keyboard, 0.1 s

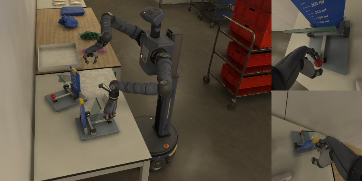R -267 874 1607, -2 100 0, -99 -2 11, 30, tips 15 24 124, 24 69 125, 6 69 125, -10 40 66, -21 39 60. L -109 1108 1324, 15 94 31, 42 -35 84, 42, tips 15 -18 124, 24 -75 125, 6 -75 125, -10 -40 66, -22 -39 60. Base. Camera 1986, 3 56 83, 100 -5 0

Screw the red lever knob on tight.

L> d1 r1 q12
